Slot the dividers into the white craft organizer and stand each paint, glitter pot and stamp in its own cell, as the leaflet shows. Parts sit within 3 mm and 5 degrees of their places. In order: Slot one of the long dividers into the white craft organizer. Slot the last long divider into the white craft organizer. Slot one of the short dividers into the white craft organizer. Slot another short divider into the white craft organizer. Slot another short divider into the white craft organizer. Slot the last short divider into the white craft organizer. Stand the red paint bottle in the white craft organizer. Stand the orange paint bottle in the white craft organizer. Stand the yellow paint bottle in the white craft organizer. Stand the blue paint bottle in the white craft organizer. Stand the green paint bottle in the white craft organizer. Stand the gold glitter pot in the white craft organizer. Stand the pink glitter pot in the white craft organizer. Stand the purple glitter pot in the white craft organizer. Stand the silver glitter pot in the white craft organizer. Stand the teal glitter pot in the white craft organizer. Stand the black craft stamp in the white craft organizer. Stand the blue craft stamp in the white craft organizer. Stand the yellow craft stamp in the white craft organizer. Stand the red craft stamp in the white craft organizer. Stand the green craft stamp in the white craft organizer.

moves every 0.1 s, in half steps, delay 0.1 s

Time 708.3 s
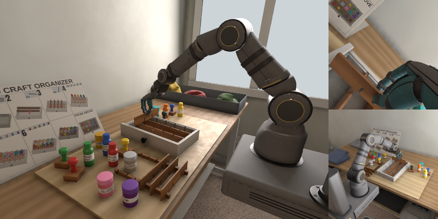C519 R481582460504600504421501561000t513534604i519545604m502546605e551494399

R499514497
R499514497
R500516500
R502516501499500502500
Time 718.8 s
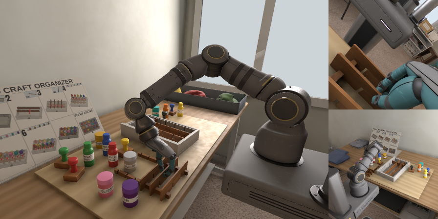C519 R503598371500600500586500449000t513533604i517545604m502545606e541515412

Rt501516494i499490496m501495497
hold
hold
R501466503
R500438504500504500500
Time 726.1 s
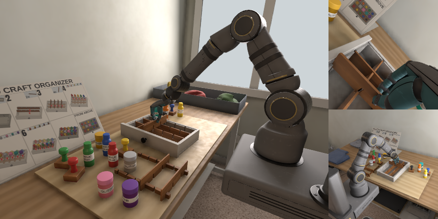C519 R493588452499600501417499556000t512533604i516545605m503545605e563488404

hold
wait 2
R501522503497500501500
R501540503495500504500
R503548504
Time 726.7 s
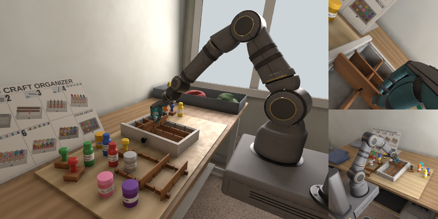C519 R493588452499600501417499556000t512533604i516545605m503545605e563489405

R502542501
R502526501
R500514500
hold
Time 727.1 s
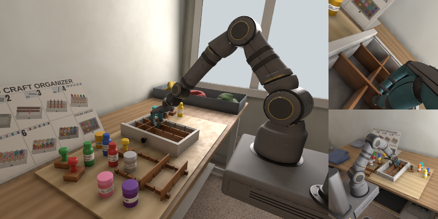C519 R493595452497600499417498556000t512533604i516545605m503545605e563492411

hold
hold
R500502500498500499500t500502499i501498499m500501500
Rt501500500i500499500m500499500
R500502500498498499500t500499500i500501500m500501500
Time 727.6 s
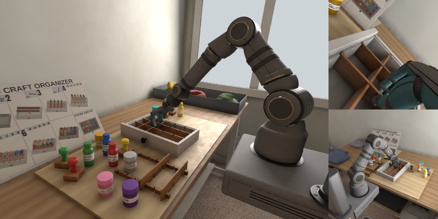C519 R493596452497600499417498556000t512532604i517545605m503546605e562492411

R498496499t500499500i499502500m500501500
R494472490t500498500m500503500
R487446474500502500500t500498500i500503500m500503500
R471436441t500495500i500506500m500507500
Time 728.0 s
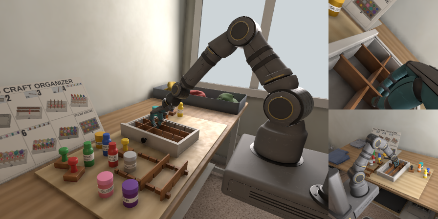C519 R492594452498600498417499555005t512530605i516547605m503548606e563492411

R453440406501500498500t500495500i501505501
R439452383501498498500
R432462370501496498500i501502500m501501500
R431468367
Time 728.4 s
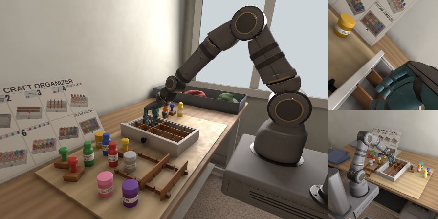C519 R485585437498600499417499555015t512526605i517553606m503554606e559487396

R430470364501496498500i501501500
R429474362
R429476362503496499500
R428478361
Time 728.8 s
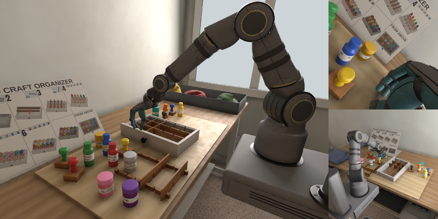C519 R474581416499600499416500554016t512525605i518554605m504553606e554487378

R429478362503496499500
R431482363
R435486369501496498500
R445496388
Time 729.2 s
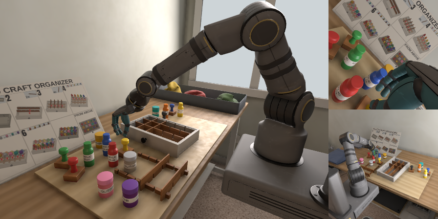C519 R463577394500600500415500553016t512525605i518554606m504553606e551491362

R457502415
R476506448
R488504475
hold
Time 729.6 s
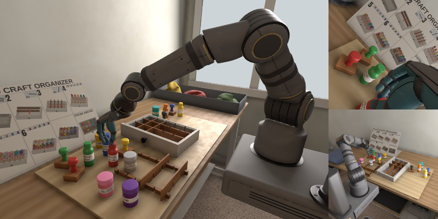C519 R456578381500600500414500552016t512525605i518554606m504553606e549497354

hold
hold
hold
R501498503 B497498500
B487493500
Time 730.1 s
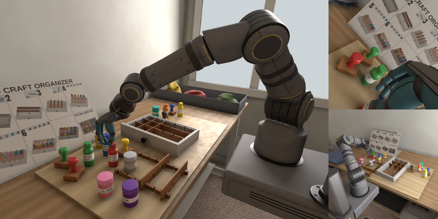C519 R456578380500600500414500552016t512525605i518554606m504553606e549498353

B474485500
B462478500
B454473501
B451471501
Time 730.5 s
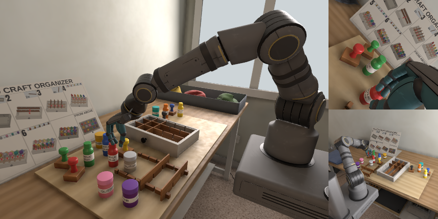C519 R467578380500600500414500552016t512525605i518554606m504553606e560497353

B452472501
B458476500
B467481500
B480488500
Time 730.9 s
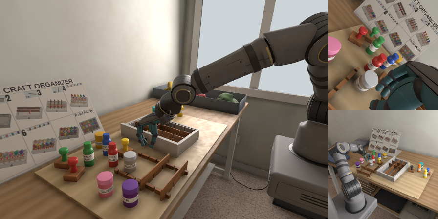C519 R491577379500600500414500551016t512525605i518554606m504553606e583498352

hold
hold
hold
hold
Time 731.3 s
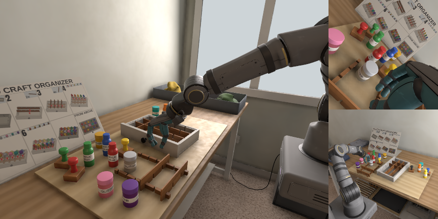C519 R496578379500600500414500551016t512525605i518554606m504553606e589498352

hold
hold
R501526503
R503554504
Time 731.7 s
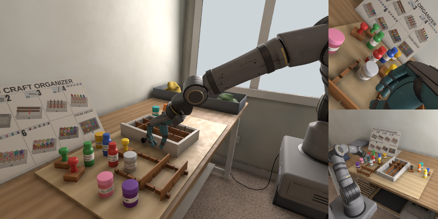C519 R496578379500600500414500551016t512525605i518554606m504553606e589498352

R504582502
R504592502
R504586502
R504570502
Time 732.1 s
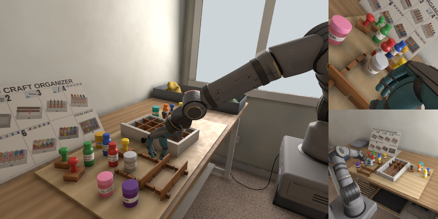C519 R496590379500600500414500551016t512525605i518554606m504553606e586502351

R501544503
R501522503
R501508503
hold
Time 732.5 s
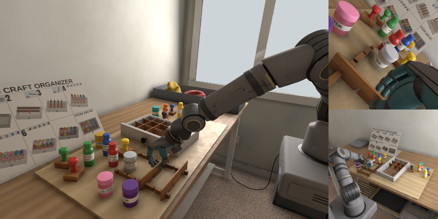C519 R496597379500600500414500551016t512525605i518554606m504553606e583506351

hold
hold
Rt501510499i500493499m500494500
hold
Rt501509499i500493499m500494500
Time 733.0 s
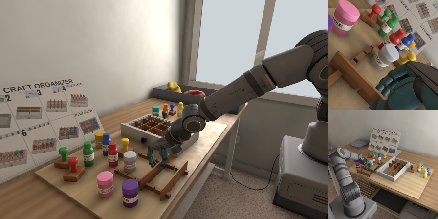C519 R496598379500600500414500551013t513527605i518552605m504552606e582506351

Ri499493498
Rt501506499i499492498m500497500
Rt501508498i499492498m500496499
Rt501512497i500491497m499496498
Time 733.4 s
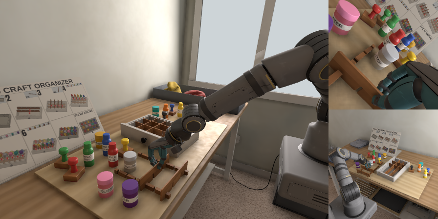C519 R496598379500600500414500551001t513533604i517546605m504547606e582506351

Rt501514495i500489495m499495497
Rt501515494
Rt500515494m501496497
hold
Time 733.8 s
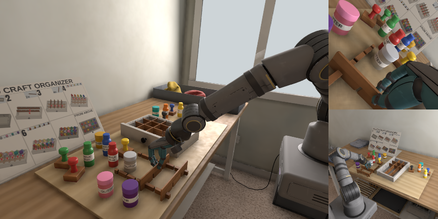C519 R496598379500600500414500551000t513533605i519544605m502545605e582506351

hold
R499468502
R501434507
R504404527
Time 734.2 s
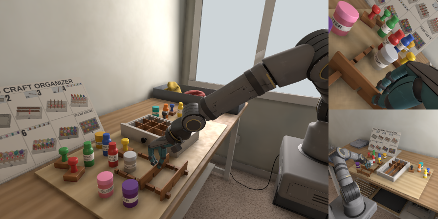C519 R496596379500600500414500551000t513533605i519544605m503545605e583506351

R506394551500502500500
R512408584500504500500
R513428610
R516452629500504500500
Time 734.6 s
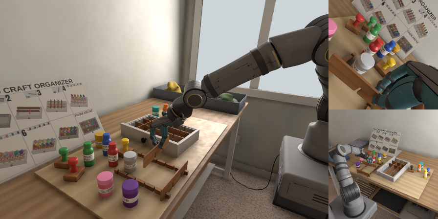C519 R497580388500600500415500552000t513533605i519544604m503546605e587498355

R516472638500506500500
R518488644
R518496644500506500500
R517502646
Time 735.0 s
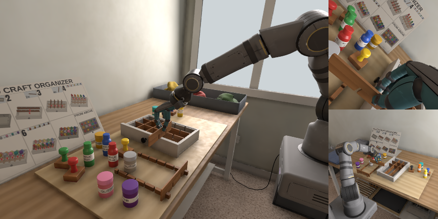C519 R500576409500600500416500555000t513533605i519544604m503546605e587493367

R518506644499504502500
R519510642499504502500
R518514635499504502500
R515516611499504502500
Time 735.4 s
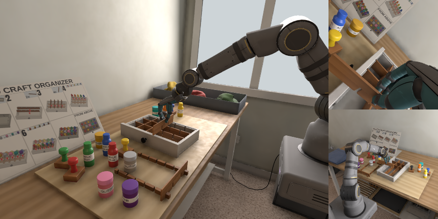C519 R503577432500600500418500557000t513533605i519544604m503546605e586494381

R512518584
R507514549500502500500
hold
hold
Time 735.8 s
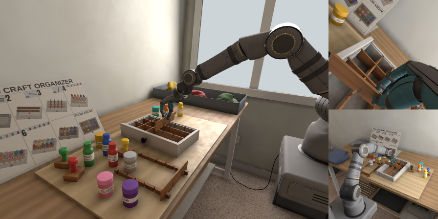C519 R504580445500600500418500558000t513533605i519544604m503546605e584497391

hold
hold
R499500502500502500500
R500502500502508496500
R501502498506514494500
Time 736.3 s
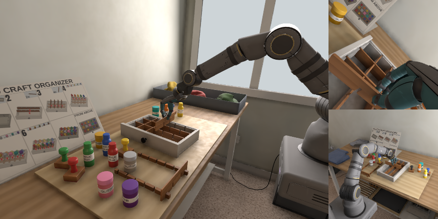C519 R504580445500600500419500558000t513533605i519544604m503546605e584498392

R499504497507516492500
R499504497507516492500
R500508500
R500510500
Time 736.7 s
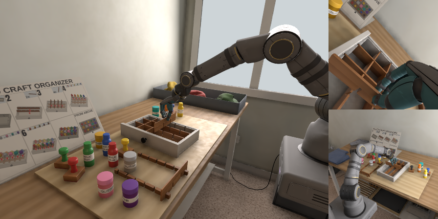C519 R504581445504600503424501565000t513533605i519544604m503546605e581500387

R502514501
R500514500501502498500
R500514500
R498514499
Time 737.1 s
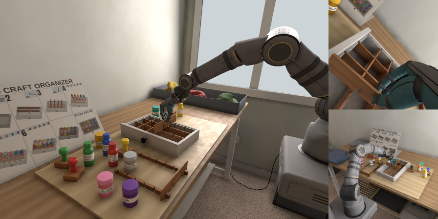C519 R504583445505600503425502566000t513533605i519544604m503546605e580501385

R500514500500500500500
R500514500
R502514501499500502500
R502514501
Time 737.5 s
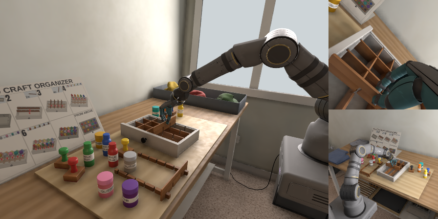C519 R504585445505600503425502566000t513533605i519544604m503546605e579502385

R501514503496500503500
R501512503
hold
hold
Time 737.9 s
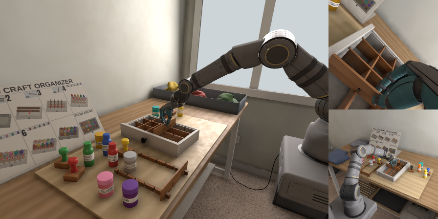C519 R504588445504600502425502566000t513533605i519544604m503546605e578503386

R500500500
hold
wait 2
R502520501499500502500
R503540504497500505500
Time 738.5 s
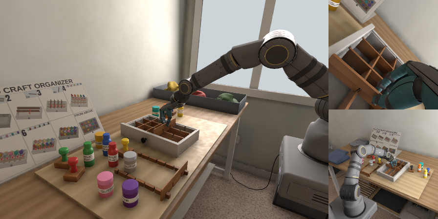C519 R504588445504600502425502566000t513533605i519544604m503546605e578503387

R503548504
R503542504
R501526503
hold
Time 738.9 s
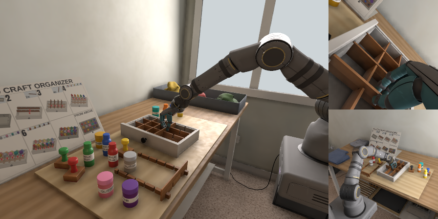C519 R504594445502600501425501566000t513533605i519544604m503546605e577505389

hold
R502504501
hold
hold
Rt499502499i499495498m500500501
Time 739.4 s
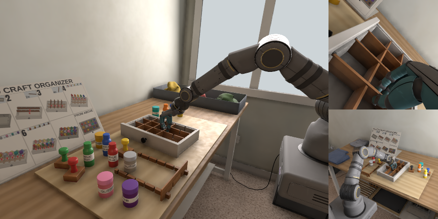C519 R504596445502600501425501566000t513533605i519544604m503546604e577506389

Rt501500500i500499500m500499500
R500502500500498500500t500499500i500501500m500501500
R500496500t500499500i500502500m500502499
R501470494t500499500i500503500m500503500
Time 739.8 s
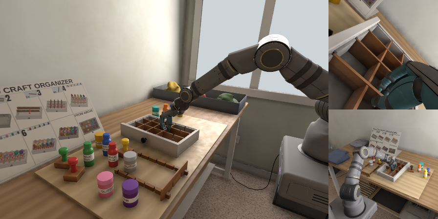C519 R504596445502600501425501566003t512531605i520545604m503547605e577506389

R502442483t500498500i500503500m500503500
R506434447t500494499i500507500m500505500
R511442408500496500500i499506500m500504500
R514462378499492502500t500496500i499505501
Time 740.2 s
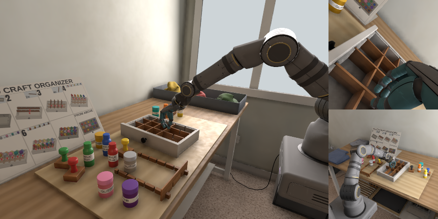C519 R505588440502600501425501566011t512527605i519550604m503551605e579502387

R514478364499490502500i499502501
R515492358500490500500
R516500356500490500500i499500500
R517504355498490499500
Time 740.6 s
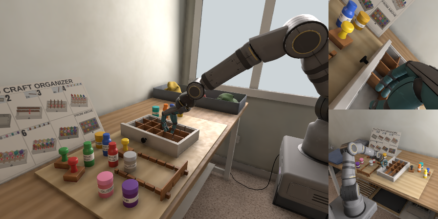C519 R507585419500600501421500562016t512524605i518553605m503553605e585495374

R516506356498490499500
R516508356498490499500
R515508358500488500500e538508409
R517510359500488500500
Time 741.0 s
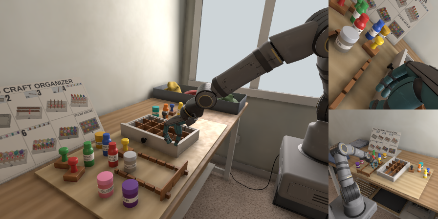C519 R509586396501600501418500557016t512524605i518553605m503553605e590493359

R516508365499490502500
R512506386497492501500
R510506414
R505502448498496499500
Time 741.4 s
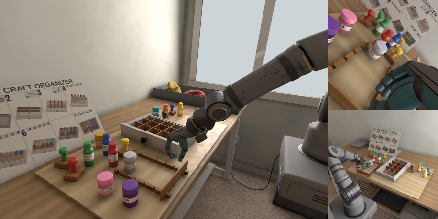C519 R511587375500600500415500553016t512524605i518553605m503553605e596495346

R503502474500498500500
hold
hold
hold
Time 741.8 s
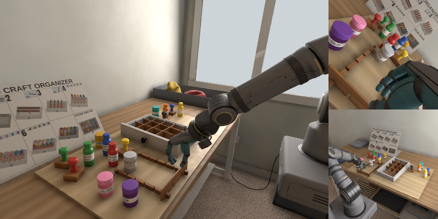C519 R512588370500600500414500552016t512524605i518553605m503553605e599496343

R501498503
R501512503
R500534504
R500552504
R501556503
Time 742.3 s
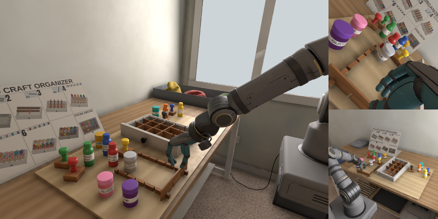C519 R512589370500600500414500552016t512524605i518553605m503553605e598497342

R501546503
hold
hold
hold
